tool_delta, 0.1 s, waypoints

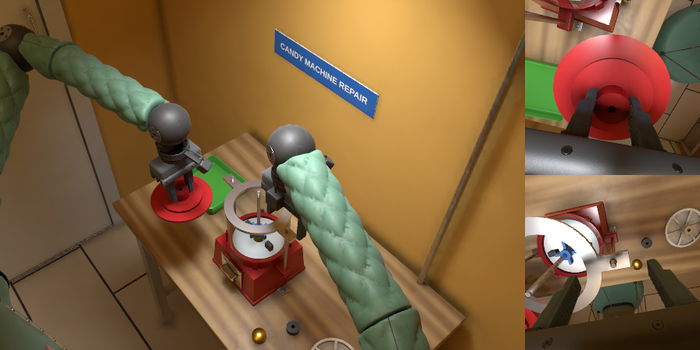R 55 836 660, 0 100 0, 66 0 -75, 82. L -187 889 788, 0 100 0, -72 0 -69, 37. Base. Camera 1121, 0 73 69, 100 -1 0

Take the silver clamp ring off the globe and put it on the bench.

R503492527500500504500 L480499571500500505489 B500500500
